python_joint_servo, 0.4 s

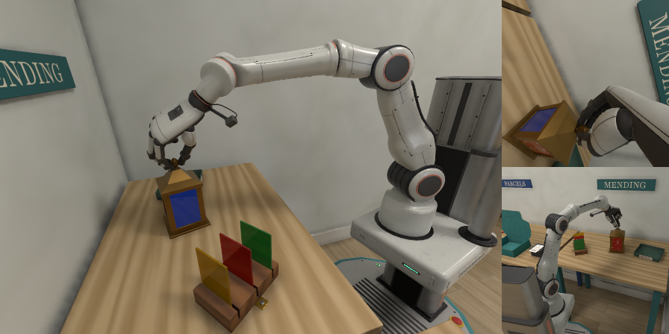R joints 25 20 75 -21 47 -43, 706 -350 223, -1 -48 -88, 100 -1 0, 14, tips 21 51 176, 34 85 178, 9 87 178, -14 58 84, -30 58 76. Torso joints 347. Camera 804 326 473, -42 -81 -40, -88 48 -5
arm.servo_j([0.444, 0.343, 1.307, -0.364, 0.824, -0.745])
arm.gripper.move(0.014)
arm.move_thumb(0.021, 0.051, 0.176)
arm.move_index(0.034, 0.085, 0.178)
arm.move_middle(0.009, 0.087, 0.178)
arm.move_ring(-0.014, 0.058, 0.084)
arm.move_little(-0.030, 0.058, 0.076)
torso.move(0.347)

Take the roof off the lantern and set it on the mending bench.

arm.servo_j([0.444, 0.341, 1.294, -0.368, 0.840, -0.752])
arm.gripper.move(0.000)
arm.move_thumb(0.025, 0.080, 0.165)
arm.move_index(0.031, 0.068, 0.173)
arm.move_middle(0.008, 0.072, 0.171)
arm.move_ring(-0.015, 0.060, 0.080)
arm.move_little(-0.030, 0.058, 0.073)
